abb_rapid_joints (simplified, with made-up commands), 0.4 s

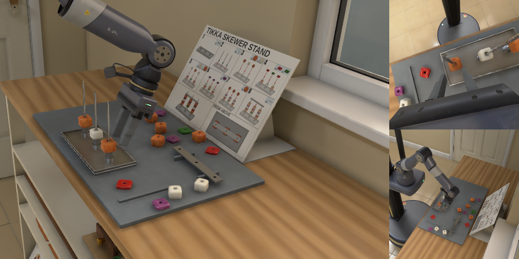R joints 15 50 70 -5 84 -11, 489 -129 86, -41 3 -91, 4 100 1, 40. Torso joints 532. Base. Camera 56 -1072 585, 51 75 -42, 84 -54 6
MoveAbsJ [14.6,50.1,69.8,-4.5,84.0,-10.8], v10, fine, tool0;
g_MoveTo 39.9;
Set_torso [531.9];
Set_base [0.0,0.0,0.0];

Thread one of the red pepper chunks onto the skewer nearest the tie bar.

MoveAbsJ [24.0,49.9,67.6,-2.1,86.8,-5.8], v200, fine, tool0;
g_MoveTo 45.9;
